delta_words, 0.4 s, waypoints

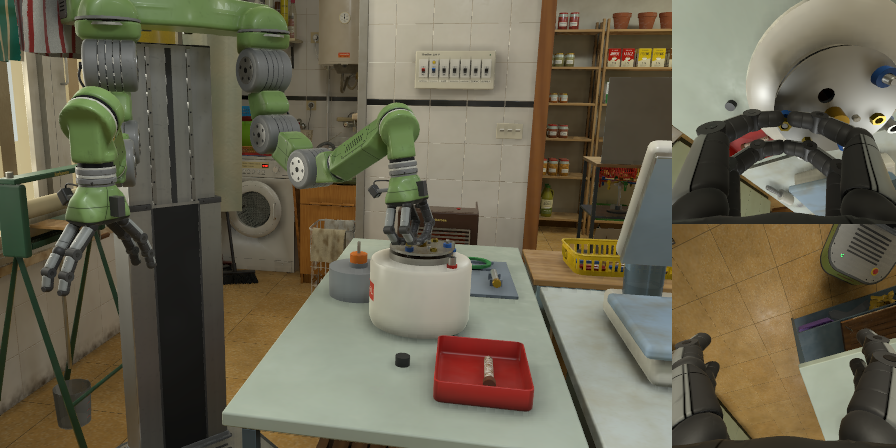R -373 296 943, 0 100 -1, 49 1 87, 126, tips 19 -86 139, 18 86 140, -18 86 139, -18 -86 139. L 163 315 1236, 14 98 -12, 64 0 77, 2, tips 18 10 129, 18 -8 129, -18 -6 130, -18 6 130. Base. Camera 503, 0 21 98, 100 -1 0

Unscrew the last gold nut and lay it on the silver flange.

R right 1 down 1 near 2 tipaway 0t500500500i500500500m500500499r500500500 L right 10 up 5 away 11 ccw 52 tipright 1 close 2t500497499i500505498m500508496r500492496 B500500500
